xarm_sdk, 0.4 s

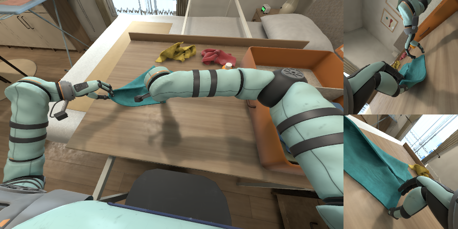R 482 118 32, 5 1 -100, 97 24 5, 45, tips 13 11 104, 18 68 105, 3 68 105. L 426 317 69, 30 -30 -91, -64 64 -42, 1, tips 12 -33 104, 17 -47 105, 4 -46 104. Base. Head 9 49. Camera 166 14 427, 50 10 -86, 15 -99 -3
right.set_servo_cartesian([482.1, 117.6, 32.2, 176.9, 0.1, 104.0])
right.set_gripper_position(472)
right.move_thumb(12.8, 10.7, 104.3)
right.move_index(17.8, 68.3, 105.2)
right.move_middle(3.2, 67.8, 105.4)
left.set_servo_cartesian([426.0, 316.8, 68.8, -155.1, 0.0, -135.0])
left.set_gripper_position(11)
left.move_thumb(12.1, -32.6, 103.7)
left.move_index(17.2, -47.0, 105.1)
left.move_middle(4.1, -45.6, 104.3)
base.move(0.0, 0.0, 0.0)
head.move(8.5, 48.7)

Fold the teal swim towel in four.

right.set_servo_cartesian([482.3, 118.2, 21.6, 176.9, 0.1, 104.0])
right.set_gripper_position(476)
right.move_thumb(12.8, 10.1, 104.1)
right.move_index(17.9, 68.4, 105.2)
right.move_middle(3.2, 67.7, 105.4)
left.set_servo_cartesian([426.1, 317.0, 68.7, -155.2, 0.0, -135.0])
left.set_gripper_position(0)
left.move_thumb(14.1, -47.1, 97.9)
left.move_index(16.7, -36.7, 101.0)
left.move_middle(4.1, -41.8, 102.4)
base.move(0.0, -0.1, 0.0)
